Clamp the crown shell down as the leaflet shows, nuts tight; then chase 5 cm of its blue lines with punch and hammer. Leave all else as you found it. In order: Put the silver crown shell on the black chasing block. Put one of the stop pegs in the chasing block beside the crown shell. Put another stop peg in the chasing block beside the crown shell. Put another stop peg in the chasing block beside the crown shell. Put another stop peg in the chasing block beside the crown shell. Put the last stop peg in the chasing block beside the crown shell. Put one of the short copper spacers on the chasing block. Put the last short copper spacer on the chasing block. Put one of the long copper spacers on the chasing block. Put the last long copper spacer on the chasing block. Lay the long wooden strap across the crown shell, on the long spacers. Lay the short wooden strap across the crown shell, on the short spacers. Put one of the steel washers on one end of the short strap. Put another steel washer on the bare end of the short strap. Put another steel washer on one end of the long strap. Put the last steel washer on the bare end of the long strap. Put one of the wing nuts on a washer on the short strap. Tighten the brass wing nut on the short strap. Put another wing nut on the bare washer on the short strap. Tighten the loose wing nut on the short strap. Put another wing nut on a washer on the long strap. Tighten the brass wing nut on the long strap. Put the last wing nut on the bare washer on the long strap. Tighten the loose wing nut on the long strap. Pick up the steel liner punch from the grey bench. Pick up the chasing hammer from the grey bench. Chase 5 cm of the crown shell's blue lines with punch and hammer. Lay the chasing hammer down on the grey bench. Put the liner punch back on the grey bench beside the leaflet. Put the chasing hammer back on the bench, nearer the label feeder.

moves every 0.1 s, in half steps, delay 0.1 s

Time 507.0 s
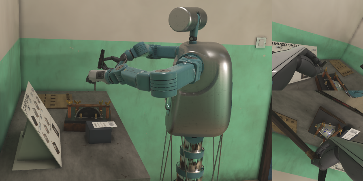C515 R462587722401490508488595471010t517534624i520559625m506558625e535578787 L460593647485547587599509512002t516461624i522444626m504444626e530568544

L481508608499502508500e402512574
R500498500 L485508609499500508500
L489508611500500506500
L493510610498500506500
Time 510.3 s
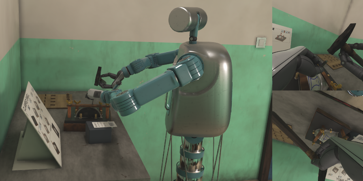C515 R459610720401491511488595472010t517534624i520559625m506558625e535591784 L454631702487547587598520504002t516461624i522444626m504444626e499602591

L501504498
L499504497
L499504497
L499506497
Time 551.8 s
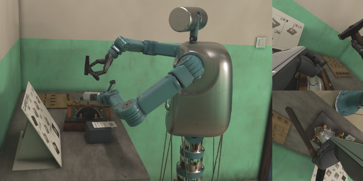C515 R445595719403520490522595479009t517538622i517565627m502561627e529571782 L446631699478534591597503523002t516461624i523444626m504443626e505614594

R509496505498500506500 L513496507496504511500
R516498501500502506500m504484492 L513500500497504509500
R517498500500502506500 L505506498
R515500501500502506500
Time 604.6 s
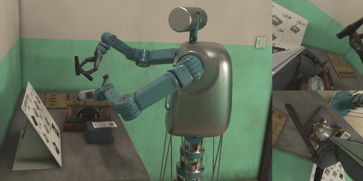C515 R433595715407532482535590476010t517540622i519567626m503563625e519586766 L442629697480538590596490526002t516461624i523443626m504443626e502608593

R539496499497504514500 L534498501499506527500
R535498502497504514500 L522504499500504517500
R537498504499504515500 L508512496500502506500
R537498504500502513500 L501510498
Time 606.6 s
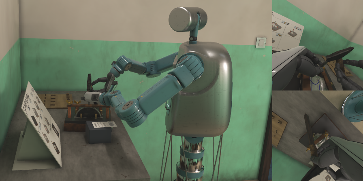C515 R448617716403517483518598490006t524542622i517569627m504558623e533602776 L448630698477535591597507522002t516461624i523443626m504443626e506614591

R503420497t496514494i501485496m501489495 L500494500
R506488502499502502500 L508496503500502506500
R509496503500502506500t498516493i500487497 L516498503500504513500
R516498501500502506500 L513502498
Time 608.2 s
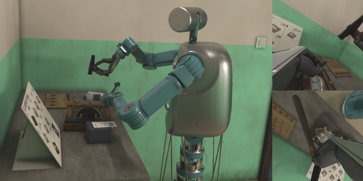C515 R453592717402510484512599490008t519541623i519567627m505561624e530591778 L450629698477534591597513520002t516461624i523444626m504443626e508615591

R500480500 L502450505e480472497
L501460503
L500474500
hold
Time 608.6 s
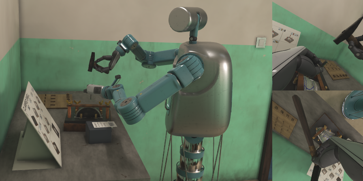C515 R453588716402510484512599490008t519541623i519567627m505561624e529589777 L451620699476534591597513520002t516461624i523444626m504443626e504610591

R500498500
hold
hold
R499500508
R497504516502502501500
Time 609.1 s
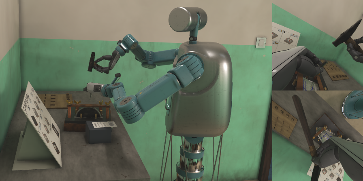C515 R453588717402510484512599490008t519541623i519567627m505561624e529589777 L450619699477534591597513520002t516461624i523444626m504443626e503609590

R495506521503502499500
R492508529503502499500
R488516553505506498500
R481524578508508496500 L500500500
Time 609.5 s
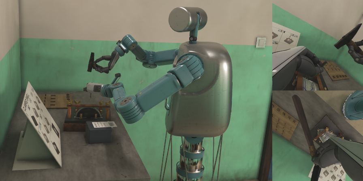C515 R451590721402511486512599491008t519541623i519567627m505561624e530589780 L450619699477534591597513520002t516461624i523444626m504443626e503609590

R478528594508510496500 L494506500499500496500
R476530598508510496500 L484512499500498487500
R475536595508510494500 L473522497501494479500
R475542591508510494500 L465528496503492473500
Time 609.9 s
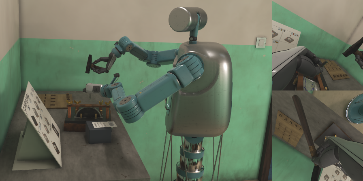C515 R447596740401514493514599496008t519541623i519567627m505561624e537589786 L449620699478535591597509521002t516461624i523444626m504443626e503609591

R477556585508510494500 L461532495502492471500
R478568575508510496500 L463530496502492471500e483480513
R479580560508510496500 L470524496500494477500
R480588546507508498500 L480518495500496483500
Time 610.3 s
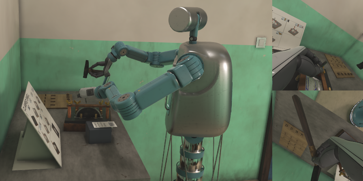C515 R441608758402518501518598500008t519541623i519567627m505561624e542591789 L441627698480538590596488526002t516461624i523444626m504443626e500606594

R483598530507506498500 L493514495
R485602518505506498500 L499512496
R487604512503506497500 L503510497
R486604510503504497500 L503508497
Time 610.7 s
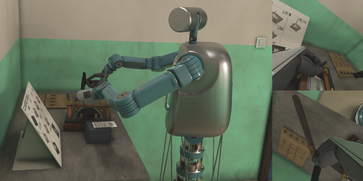C515 R437628766402520507520598504008t519541623i519567627m505561624e543598787 L439630697481539590594481528002t516461624i523444626m504443626e499605594

R489602507503504499500
R492594504503504499500 L501502498
R498570499 L501502498
R499542497
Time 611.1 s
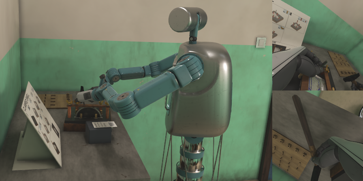C515 R435650769403521511522597506008t519541623i519567627m505561624e541605781 L439631697481539590594481528002t516461624i523444626m504443626e500606594

R501522496
R501514498
R501508498
hold
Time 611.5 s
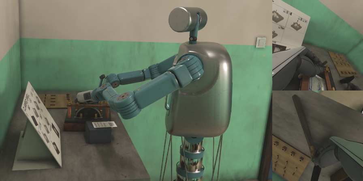C515 R434656769403521511522597506008t519541623i519567627m505561624e541608779 L439631697481539590594481528002t516461624i523444626m504443626e500606594

hold
R500498500
hold
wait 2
R500506500498500499500
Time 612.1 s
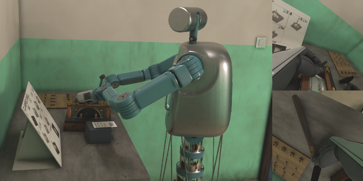C515 R434657769403522511522597506008t519541623i519567627m505561624e541608779 L439631697481539590594481528002t516461624i523443626m504443626e500606594

R500512500494500498500
R500514500493498495500
R500512500495498496500
hold
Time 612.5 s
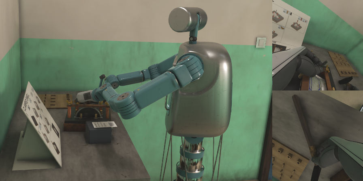C515 R434660769403524509524597503008t519541623i519567627m505561624e541608778 L439631697481539590594481528002t516461624i523444626m504443626e500606594

hold
hold
Rt501500500i500507500m500508499
Rt500501500i499510500m501508499
Rt499500500i499509500m501508499
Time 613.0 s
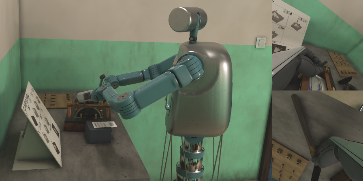C515 R434660769403524509525597502009t519540623i519567627m505561624e540608778 L439631697481539590594481528002t516461624i523444626m504443626e500606594

R500504500t499500500i500503500m501510500
Ri500497500m500511501
Ri500495500m499513502
Rm498514502
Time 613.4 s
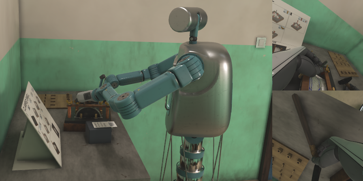C515 R434659768403524509524597502018t519540623i518575627m505571623e540608778 L439631696481539590594481528002t516461624i523444626m504443626e500606594

Rm498513502
Ri500496500m498510502
Ri501494500m499505501
Ri501492499m499500499
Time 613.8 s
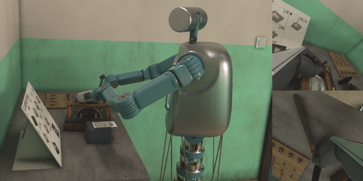C515 R434659769403524509524597502020t519540623i518573627m504577626e540607778 L439631696481539590594481528002t516461624i523444626m504443626e500606594

Ri501491498
hold
Ri500495498
R504508499493502502500i499498499m499503500
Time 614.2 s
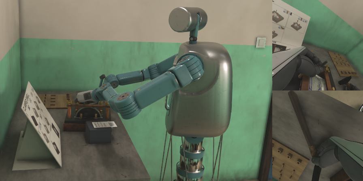C515 R434659769403525509525597502016t518539623i519568626m504573625e540607778 L439631697481539590594481528002t516461624i523444626m504443626e500606594

R504510499480506504500i498501499
R504510499472510507500i498503500m499503500
R504508499470516507500i499504501m499503500
R503508497476522502500i501500502m500502500
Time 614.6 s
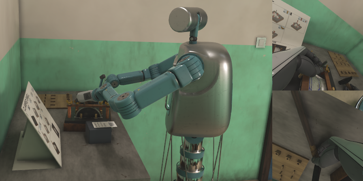C515 R434660769403524510523597490017t518540623i517570626m504572625e542608779 L439631697481539590594481528002t516461624i523444626m504443626e500606594

R501506496487528500500i501500501
R501506496496520499500t501502499i501499500m500501500
hold
hold
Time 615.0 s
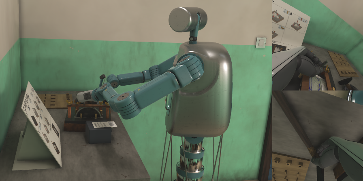C515 R435660769406525522520595476019t518538623i518571627m504573625e541610777 L439631696481539590594481528002t516461624i523443626m504443626e500606594

R500500500
hold
Rt500502500
hold
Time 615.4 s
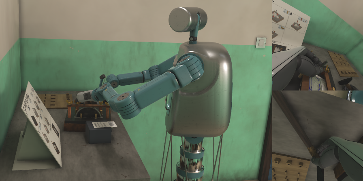C515 R435660769406525522519595476019t519539623i518571627m504574625e541610777 L439631696481539590594481528002t516461624i523443626m504443626e500606594

hold
R500500500501506498500
R500500500501512496500
R499500497502522494500
R499500496504530495500
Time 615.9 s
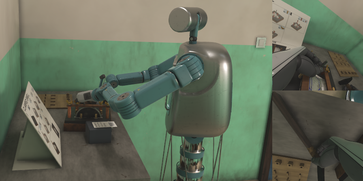C515 R435660769408526528520595476019t518539624i518571627m504574625e540610776 L439631696481539590594481528002t516461624i523443626m504443626e500606594

R499500496505534493500
R499500497505534493500
R499500497505534493500
R499500497505534493500
